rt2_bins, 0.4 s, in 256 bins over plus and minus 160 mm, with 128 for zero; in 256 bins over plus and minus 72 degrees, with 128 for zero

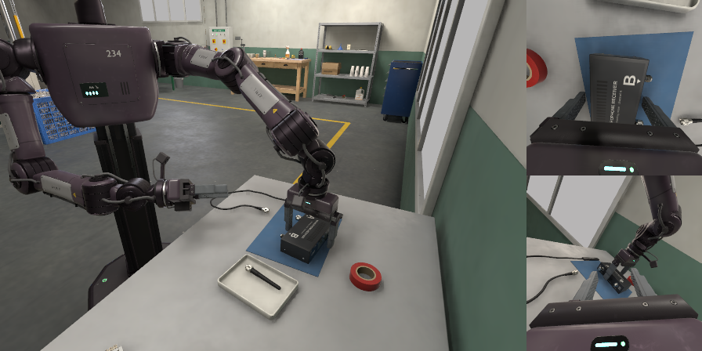R 508 196 122, 39 92 -1, 73 -30 62, 60. L 646 365 26, -2 4 -100, -89 -45 0, 104. Camera 1069 -7 457, -78 44 -44, 49 87 1

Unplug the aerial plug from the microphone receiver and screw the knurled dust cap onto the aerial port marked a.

0 128 128 128 128 128 128 116 124 131 163 128 127 123 14
